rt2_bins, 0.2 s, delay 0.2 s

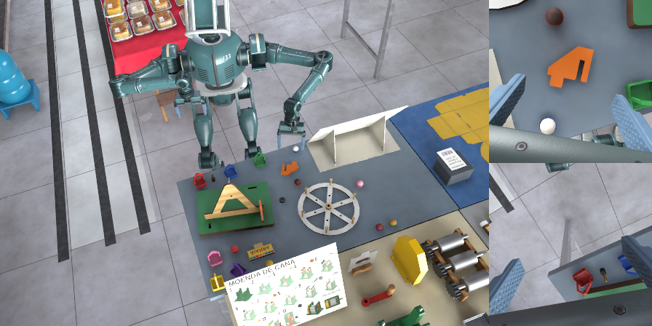R 326 -126 260, 0 0 -100, 0 100 0, 110. L 488 317 134, 33 -8 -94, -23 -97 0, 97. Base. Camera 1708 153 1631, -61 -3 -79, 7 99 -9

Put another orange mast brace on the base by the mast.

0 128 128 128 128 128 128 0 128 128 128 128 128 128 30 129 128 128
